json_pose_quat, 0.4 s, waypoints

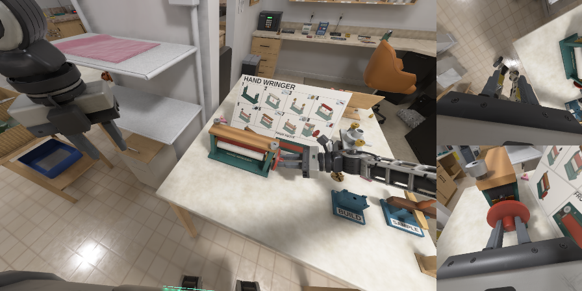R 474 -213 78, 30 85 -43, 94 -33 0, 25. L 300 242 314, 0 0 -100, 50 -86 0, 41. Base. Head 4 48. Camera 116 2 543, 67 5 -74, 7 -100 0
{"right": {"position": [0.474, -0.213, 0.078], "rotation": [0.307, -0.691, -0.490, -0.434], "gripper": 0.025}, "left": {"position": [0.300, 0.242, 0.314], "rotation": [0.001, -0.965, -0.261, -0.002], "gripper": 0.041}, "base": [0.000, 0.000, 0.000], "head": [0.071, 0.837]}

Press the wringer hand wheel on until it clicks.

{"right": {"position": [0.474, -0.212, 0.078], "rotation": [0.312, -0.687, -0.491, -0.435], "gripper": 0.000}, "left": {"position": [0.302, 0.244, 0.313], "rotation": [-0.001, -0.965, -0.261, -0.001]}, "base": [0.000, 0.001, 0.003]}
